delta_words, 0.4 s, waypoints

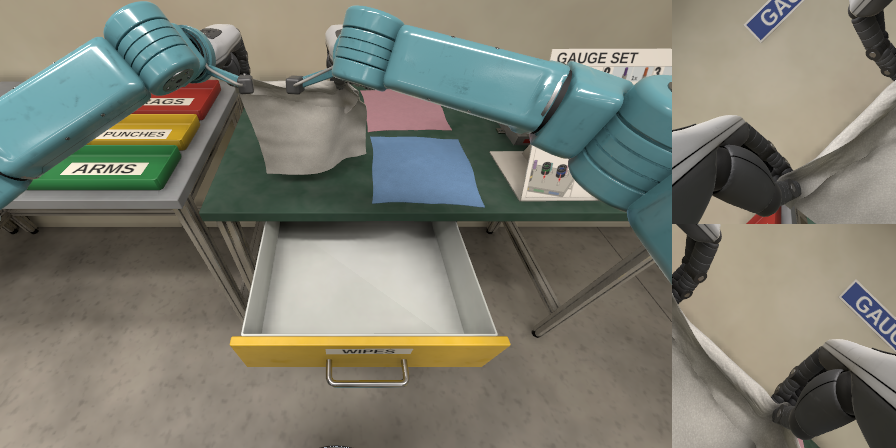R 2 224 539, -5 85 52, -8 -53 85, 0, tips 10 44 122, 20 51 125, 4 57 126. L -168 223 540, 4 85 53, -7 53 -85, 0, tips 16 -42 123, 18 -56 125, 4 -53 123. Base. Head 0 49. Camera 1310, 0 75 66, 100 0 0

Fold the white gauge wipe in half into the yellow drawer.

R right 1 down 11 away 65 tipaway 10 tipleft 1t508522490i499484492m501490495 L left 1 down 6 away 64 tipaway 10 tipright 1 open 1t503477489i501518492m500505498
